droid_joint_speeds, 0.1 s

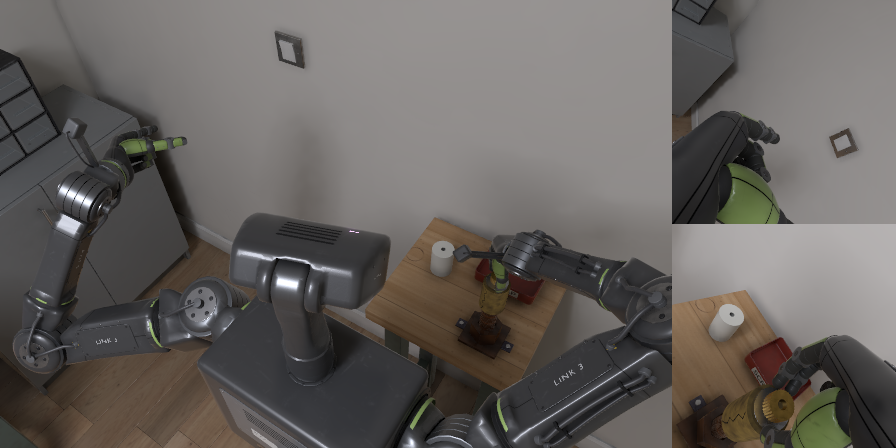R joints 140 31 -143 120 79 -29 65, 459 -110 229, 0 -1 -100, 90 45 0, 36, tips 15 21 124, 24 72 125, 7 73 125, -10 40 66, -22 39 60. L joints 114 130 -47 135 -89 80 -58, 229 487 506, 96 -23 -18, -18 -95 27, 72, tips 15 12 123, 15 -105 124, 6 -43 74, -10 -40 66, -21 -39 60. Torso joints 443. Base. Camera -241 -273 1146, 52 42 -74, 57 -82 -7

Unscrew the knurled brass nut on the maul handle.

[-0.32, 0.00, 0.63, 0.10, -0.30, -1.29, 1.28, 0.62, 0.000, 0.000, 0.000, 0.000, 0.000, 0.000, 0.000, 0.000, 0.000, 0.000, 0.000, 0.000, 0.000, 0.000, 0.000, -0.04, -0.05, 0.06, -0.05, 0.01, 0.03, 0.00, 0.25, 0.000, 0.000, 0.000, 0.000, 0.000, 0.000, 0.000, 0.000, 0.000, 0.000, 0.000, 0.000, 0.000, 0.000, 0.000, -0.019, 0.000, 0.000, 0.00]
